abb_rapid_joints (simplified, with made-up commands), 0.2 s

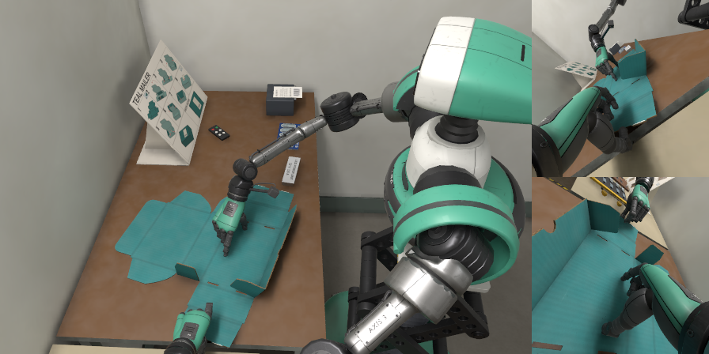R joints 56 30 -75 77 83 -47 -38, 501 -18 15, 1 2 -100, 29 96 2, 66, tips 17 -11 122, 16 97 126, 6 44 75, -10 40 66, -21 39 60. L joints 50 44 -59 49 128 -76 -107, 497 264 18, 2 -34 -94, -3 94 -34, 24, tips 17 -20 105, 16 -75 108, 6 -44 75, -10 -40 66, -21 -39 60. Torso joints 316. Base. Camera 238 693 1028, 16 -69 -71, -98 -20 -2
T_ROB_R: MoveAbsJ [56.3,29.6,-74.6,77.3,82.9,-46.6,-38.1], v10, fine, tool0;
T_ROB_R: g_MoveTo 65.9;
T_ROB_R: Set_thumb [16.9,-10.6,122.1];
T_ROB_R: Set_index [15.9,96.7,125.9];
T_ROB_R: Set_middle [5.9,43.9,74.8];
T_ROB_R: Set_ring [-10.2,40.3,66.5];
T_ROB_R: Set_little [-21.4,38.8,59.6];
T_ROB_L: MoveAbsJ [49.8,44.0,-59.3,49.1,127.6,-76.4,-106.6], v10, fine, tool0;
T_ROB_L: g_MoveTo 24.0;
T_ROB_L: Set_thumb [17.1,-20.4,105.4];
T_ROB_L: Set_index [16.3,-75.2,107.6];
T_ROB_L: Set_middle [6.4,-43.7,74.6];
T_ROB_L: Set_ring [-9.9,-40.1,66.2];
T_ROB_L: Set_little [-21.0,-39.0,60.0];
Set_torso [315.7];
Set_base [0.0,0.0,0.0];

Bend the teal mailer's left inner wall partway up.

T_ROB_R: MoveAbsJ [56.2,29.0,-75.1,76.2,82.6,-46.8,-38.3], v30, fine, tool0;
T_ROB_R: g_MoveTo 62.8;
T_ROB_R: Set_thumb [17.7,-8.4,122.8];
T_ROB_R: Set_index [15.9,93.7,126.9];
T_ROB_R: Set_middle [5.9,43.9,74.7];
T_ROB_R: Set_ring [-10.2,40.4,65.9];
T_ROB_R: Set_little [-21.6,38.5,60.0];
T_ROB_L: MoveAbsJ [49.8,43.6,-59.1,49.0,127.9,-76.4,-106.5], v20, fine, tool0;
T_ROB_L: g_MoveTo 22.8;
T_ROB_L: Set_thumb [16.7,-22.2,104.5];
T_ROB_L: Set_index [16.1,-74.7,107.7];
T_ROB_L: Set_middle [6.5,-43.7,74.7];
T_ROB_L: Set_ring [-9.9,-40.2,65.4];
T_ROB_L: Set_little [-20.7,-39.0,60.0];
Set_base [0.0,0.1,0.0];
